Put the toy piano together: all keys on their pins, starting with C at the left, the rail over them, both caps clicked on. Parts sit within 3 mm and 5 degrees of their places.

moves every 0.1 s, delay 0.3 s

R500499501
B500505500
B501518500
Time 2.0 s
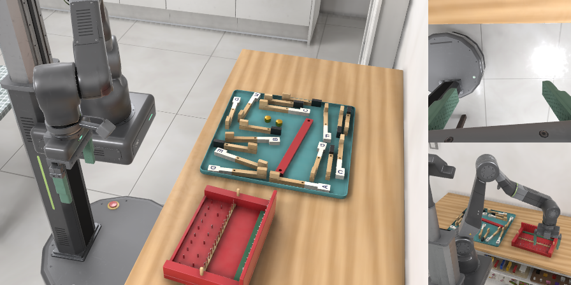C539 R427682439500600500480500402110e426571515

B503533500
B504542500
B503541500
R500501499 B502529500
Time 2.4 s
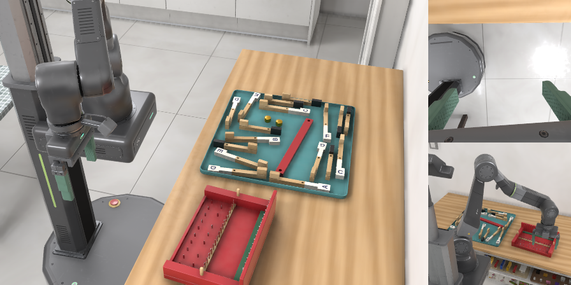C539 R429682448500600500480500402110e428570523

B501512500
hold
hold
hold
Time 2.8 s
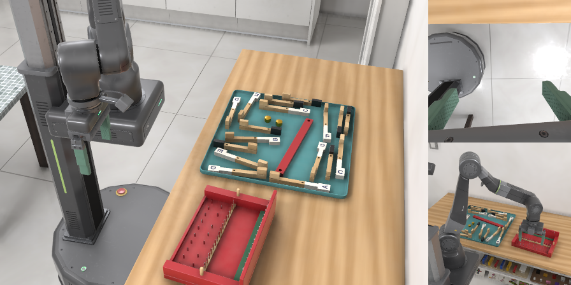C539 R433681459500600500480500402110e432571535

hold
hold
hold
hold
